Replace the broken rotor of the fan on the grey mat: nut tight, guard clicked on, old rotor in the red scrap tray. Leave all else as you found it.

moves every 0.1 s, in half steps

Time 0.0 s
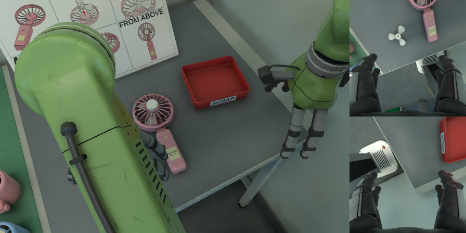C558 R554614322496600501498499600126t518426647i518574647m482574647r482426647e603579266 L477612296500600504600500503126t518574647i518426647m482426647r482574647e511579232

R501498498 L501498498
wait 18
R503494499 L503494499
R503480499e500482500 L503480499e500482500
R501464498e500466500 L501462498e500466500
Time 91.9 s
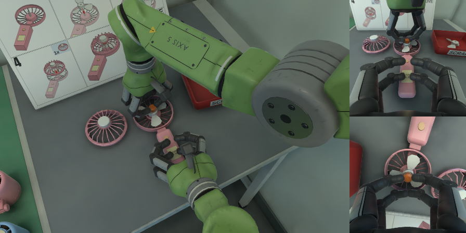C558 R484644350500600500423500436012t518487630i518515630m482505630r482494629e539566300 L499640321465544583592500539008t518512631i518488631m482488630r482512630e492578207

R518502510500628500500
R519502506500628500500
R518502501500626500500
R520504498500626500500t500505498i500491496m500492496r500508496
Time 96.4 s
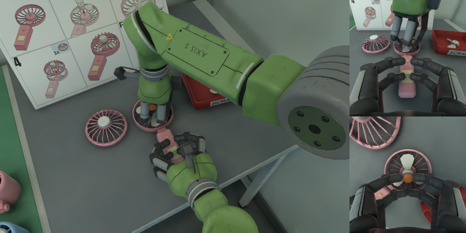C558 R491644346500600500520500598017t519484630i518517631m482507631r482493631e545564295 L499640321465544583592500539008t518512631i518488631m482488630r482512630e492578207

R500502500500508500500t500513493i500481489m500484488r500516488 Lm500502501
R497502495500548500500t500516490i500476484m500479483r500521483
R495500490500592500500t500514491i500478485r500520484
R490500486500616500500t499515491i500476485m500480485r500521485
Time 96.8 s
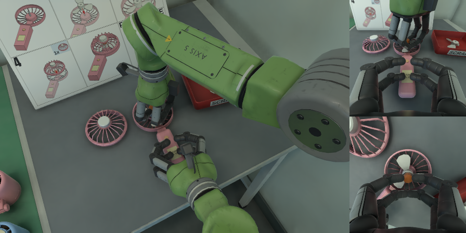C558 R490645345500600500541500591012t519487630i518515630m482505629r482495629e545564295 L499640321465544583592500539008t518512631i518488631m482488630r482512630e492578207

R486500490500622500500 Lr500508506
R483502493500622500500
R483502495500622500500t501515490
R482502497500622500500
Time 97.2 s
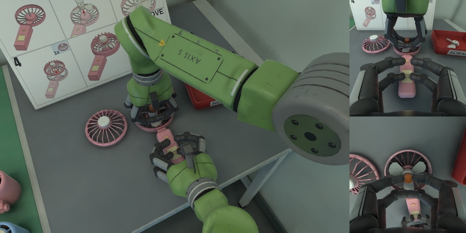C558 R487645343500600500598500518012t518487630i518515630m482505629r482495629e544566294 L499640321465544583592500539008t518512631i518488631m482488631r482512631e492578207

R483502501500622500500
R483502507500622500500
R484502512500622500500
R487502515500622500500
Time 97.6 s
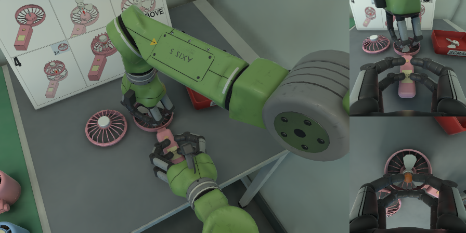C558 R484645344500600500577500436012t519487630i518515631m482505629r482495629e541566296 L499640321465544583592500539008t518512631i518488631m482488631r482512631e492578207

R489502515500622500500
R492502519500622500500
R496502520500622500500 Lr500509505
R500502521500622500500
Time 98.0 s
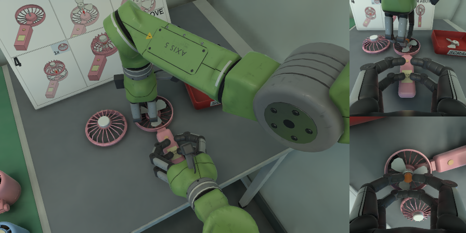C558 R482645347500600500501500400012t519487630i518515631m482505629r482495629e539565299 L499640321465544583592500539008t518512631i518488631m482488631r482512631e492578207

R504502520500622500500
R507502519500622500500
R510502516500618500500
R511502512500598500500
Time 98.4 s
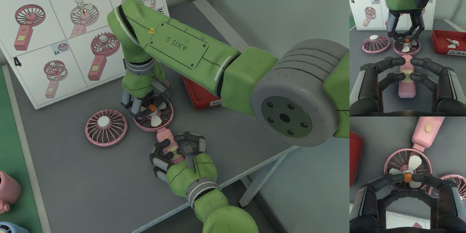C558 R484645350500600500425500433011t519487630i518514630m482505629r482495629e539566300 L499640321465544583592500539008t518512631i518488631m482488631r482512631e492578207

R510502507500572500500
R505502506500540500500
hold
hold
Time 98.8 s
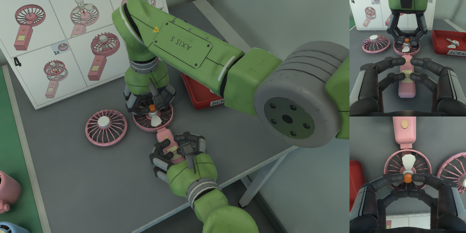C558 R485645351500600500408500461012t519487630i518515630m482505629r482495629e540566300 L499640321465544583592500539008t518512631i518488631m482488631r482512631e492578207

hold
R499502502
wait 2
Lm500501500
Rt499510495i500485492m500487492r500513492
Rt500502499i500497499m500497499r500503499
Rt500499500i500501500m500501500r500499500
Rt500498500m500502500r500498500 Lm500502501
Rt500498499i500502499m500503499r500497499
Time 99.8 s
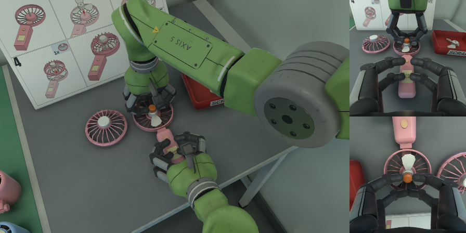C558 R485645351500600500408500462015t519485631i518516631m482507630r482493630e540566300 L499640321465544583592500539008t518512631i518488631m482488630r482512630e492578207

R501502503t500498499i500502499m500503499
Rt500493500i500508500m500511500r500490500
Rt500487501i500512500m500517501r500483501
Rt500490500r500484501
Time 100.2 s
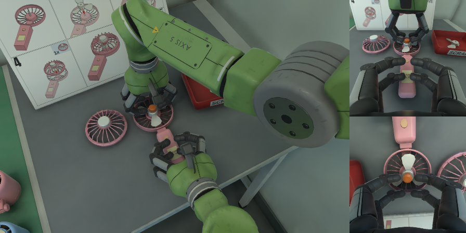C558 R485645351500600500408500462029t519477630i518523630m482516629r482484630e540566300 L499640321465544583592500539008t518512631i518488631m482488630r482512630e492578207

Rt500496500i500504500m500510501
hold
hold
Rt499501500 Lr500509506
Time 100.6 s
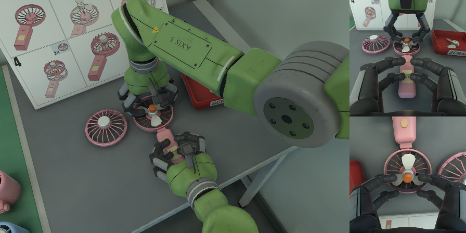C558 R485645351500600500408500462038t519473630i518527630m482526630r482474630e540566300 L499640321465544583592500539008t518512631i518488631m482488630r482512630e492578207

hold
hold
Lm500501502
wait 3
R499500502
R499498502
R501492503
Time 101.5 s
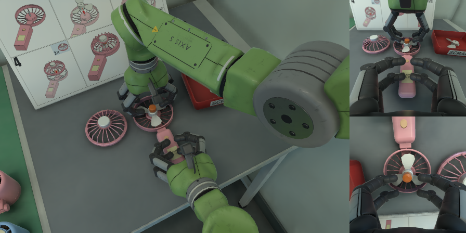C558 R485644351500600500408500462037t518474630i518527630m482526630r482474630e540566300 L499640321465544583592500539008t518512631i518488631m482488631r482512631e492578207

R501484503500498500500
R499474502500490500500
R494470498500470500500
R479472494500440500500
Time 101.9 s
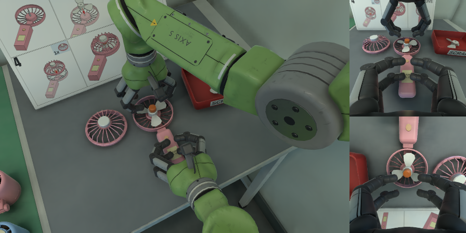C558 R484639350500600500414500449037t518474630i518527630m482526630r482474630e540566299 L499640321465544583592500539008t518512631i518488631m482488631r482512631e492578207

R464482482500414500500
R447490475500398500500
R436496470500390500500
R428496467500388500500 Lm500500501
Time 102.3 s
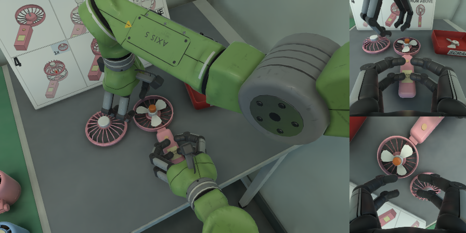C558 R472637345500600500470500405037t518474630i518527630m482526630r482474630e535563299 L499640321465544583592500539008t518512631i518488631m482488631r482512631e492578207

R429498466500388500500
R429498466499388502500
R434500469499394502500
R445502475499410502500
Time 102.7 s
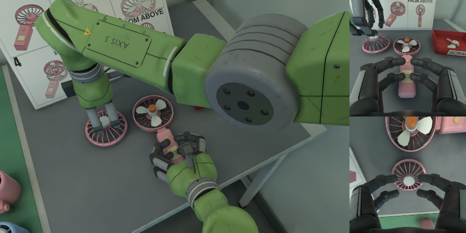C558 R458637338500600500545500411037t518474630i518527630m482526630r482474630e524557300 L499640321465544583592500539008t518512631i518488631m482488630r482512631e492578207

R462506482500434500500
R480506490499464502500
R492504498499486502500
Lm500500502
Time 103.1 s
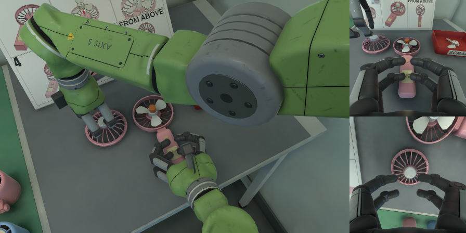C558 R454638335500600500565500424037t518474630i518527630m482526630r482474630e519554300 L499640321465544583592500539008t518512631i518488631m482488630r482512631e492578207

hold
R504502501
hold
R504504501
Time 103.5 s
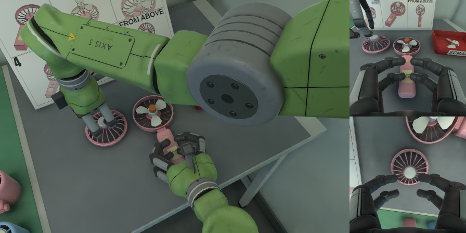C558 R454638335499600500565500424037t518474630i518527630m482526630r482474630e519554300 L499640321465544583592500539008t518512631i518488631m482488630r482512631e492578207

R504508501
R505516497
R508522496
R508526496
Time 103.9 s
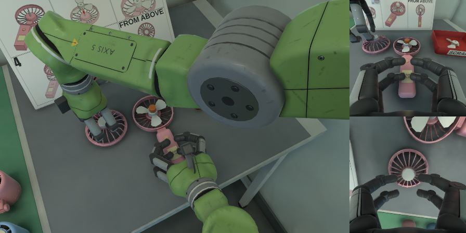C558 R455641334500600500565500424037t518474630i518527630m482526630r482474630e519555300 L499640321465544583592500539008t518512631i518488631m482488630r482512631e492578207

R507524498
R502516501t500504500i500496500m500496500r500504500
R501512503t500510500i500490500m500490500r500510500
Rt500508500i500491500m500492500r500508500
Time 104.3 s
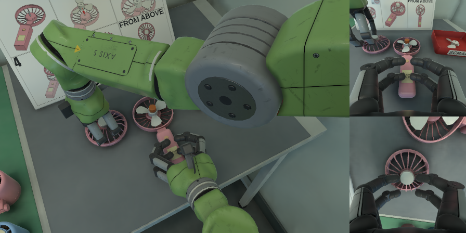C558 R455644334499600500565500424026t518479630i518522630m482521630r482479630e519555300 L499640321465544583592500539008t518512631i518488631m482488631r482512631e492578207

Rt500500499i500498499m500498499r500502499
R504506501t500501498i500495497m500496497r500504497
Rt500505496i500491494m500492494r500508494
Ri500491496
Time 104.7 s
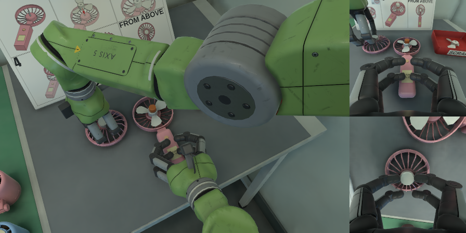C558 R455645334499600500565500424023t518480629i518519628m482514626r482486626e519555300 L499640321465544583592500539008t518512631i518488631m482488631r482512631e492578207

Rt500509498i500488496m500491497r500509497
hold
Rt500510497i500487496 Lm500499502
Rm500498501
R504500501
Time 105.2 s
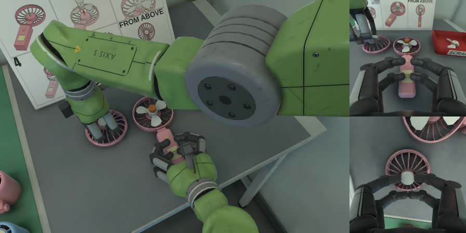C558 R455644334499600500565501424022t518481630i518519630m482507625r482492625e519555300 L499640321465544583592500539008t518512631i518488631m482488631r482512631e492578207

R504494501
R502482501
R499466502
R503456503t501509496i500486493m500499499r500501500
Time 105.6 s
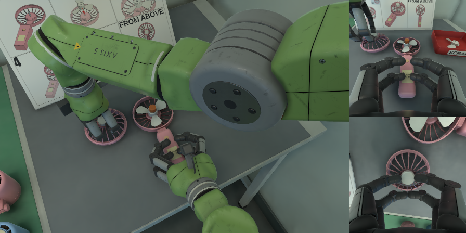C558 R455642334499600500565500424022t518481630i518519630m482507626r482492625e520556299 L499640321465544583592500539008t518512631i518488631m482488630r482512631e492578207

R510452507500504500500
R526458512500508500500
R548474521498516499500
R568490529499524497500
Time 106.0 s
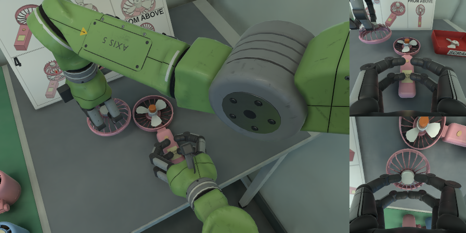C558 R460632336499600500560501420022t519481630i518519630m482507625r482493625e527558298 L499640321465544583592500539008t518512631i518488631m482488630r482512631e492578207

R579500535499530497500t500508496i500487494m500500501r500500501
R582506534498530499500m500501501
R580510533498528499500
R568514529501524498500i500488494
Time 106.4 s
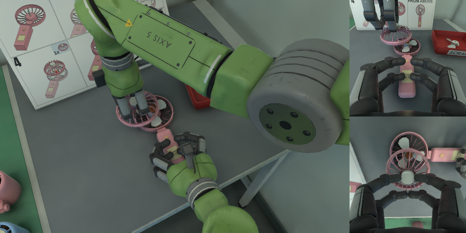C558 R476633342499600500542500409022t519481631i518519630m482508626r482492626e538563297 L499640321465544583592500539008t518512631i518488631m482488630r482512631e492578207

R546524520501516498500t499506497i500489496m500502501r500498501
R524530511501508498500i500491496m500503501r500497501
R509524505t500503499i500494498m500506503r500494503
R501512504m500505502r500495502
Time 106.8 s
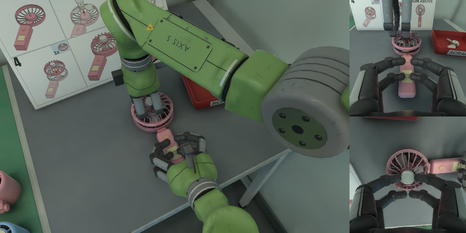C558 R482637345500600500535500406023t518481631i518520630m482510627r482490627e541565296 L499640321465544583592500539008t518512631i518488631m482488630r482512631e492578207

Rt500504498i500493497m500503501r500497501
hold
Rm500499499
hold
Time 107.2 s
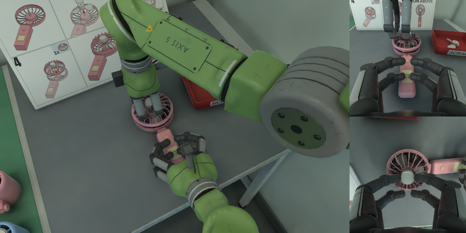C558 R482638345500600500535500406023t518480631i518519630m482513628r482487628e541565296 L499640321465544583592500539008t518512631i518488631m482488630r482512631e492578207

hold
R497500503
R497502503
R497506503
R499510502
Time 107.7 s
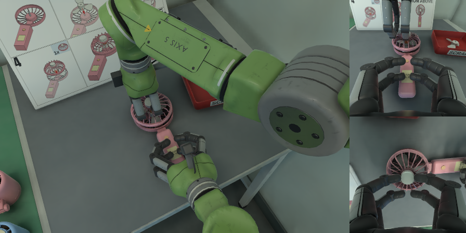C558 R482638345500600500535500406023t518480631i518519630m482513628r482487628e540565297 L499640321465544583592500539008t518512631i518488631m482488630r482512631e492578207

R499512502
R502514501
R501512503t500505498r500501499
R501514503i500490496m500498499r500502499
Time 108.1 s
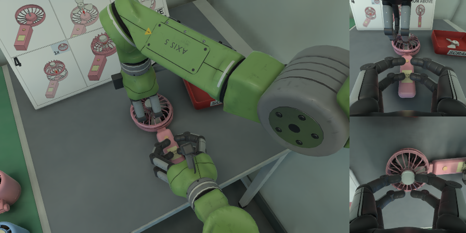C558 R482640345500600501535501406023t518481630i518520630m482513628r482487628e540565297 L499640321465544583592500539008t518512631i518488631m482488631r482512631e492578207

R499516502t500506498i500489495m500497498r500504498 Lr500510505
R499518502i500487495m500496498r500504498
R497522501t500506499i500486495m500496498r500505498
R497526501t500507499i500484494m500496498r500504498
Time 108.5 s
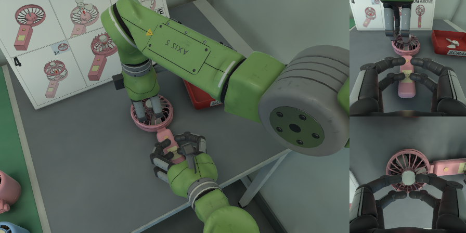C558 R482641346500600501535501406023t518483628i518522629m482509626r482491626e540565297 L499640321465543583592500539008t518512631i518488631m482487631r482512631e492578207

R498530499t500507498i500484495m500497499 Lm500500502
R498534499
R498538499r500501500 Lm500501501
R499540497 Lr500508504
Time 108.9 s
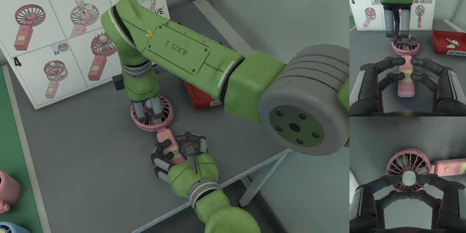C558 R482641346500600502535502406024t518483626i518523627m482507625r482493625e539565298 L499640321465543583592500539008t518512631i518488631m482487632r482514632e493578207

R501540498 Lr500507504
R501542498 Lm500502500
Lr500506504
hold
Lm500503499r500505503
hold
R499538497
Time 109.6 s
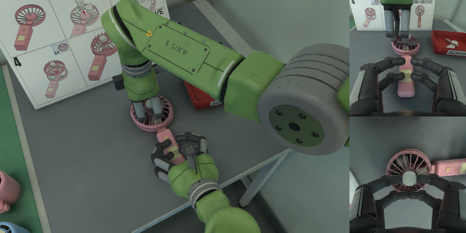C558 R482641346500600502535502406024t518484625i518523626m482507625r482493625e539565298 L499640321465543583592500539008t518512631i518488631m482487631r482514632e493578207

R499528497 Lr500504503
R501518498 Lm500503499
R501508498 Lm500504499
R501502498 Lr500503503
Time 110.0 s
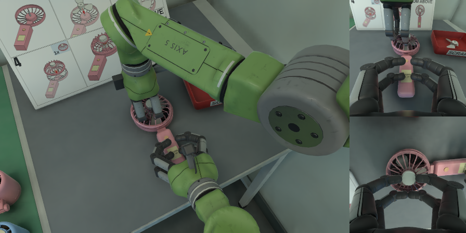C558 R482641346500600501535501406023t518482628i518521629m482507625r482493625e540565297 L499640321465544583592499539008t518512631i518488631m482488631r482514631e492578207

R503498499497500501500
R502492501 Lr500502503
R504488501
R503484503t500510495 Lr500501503
